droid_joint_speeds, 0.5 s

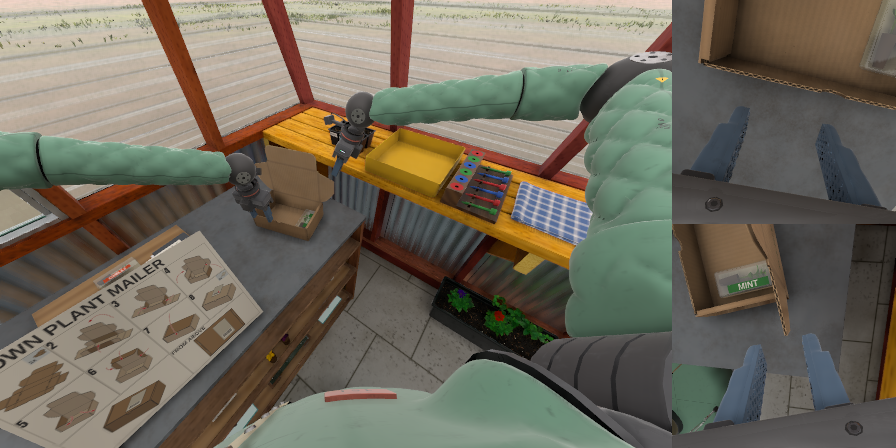R joints 103 49 -109 110 95 -59 2, 775 -165 1044, 16 29 -95, 84 -54 -2, 30. L joints 98 38 -117 109 85 -62 40, 739 115 913, 9 -6 -99, -53 -85 1, 54. Torso joints 722. Base. Head -13 47. Camera 144 -18 1480, 66 -15 -74, -22 -98 0

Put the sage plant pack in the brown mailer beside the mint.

[0.00, 0.00, 0.00, 0.00, 0.00, 0.00, 0.00, 0.73, 0.10, 0.54, -0.10, 0.25, -0.12, 0.05, -0.23, 0.30, -0.001, 0.000, 0.000, 0.000, 0.00, 0.00]
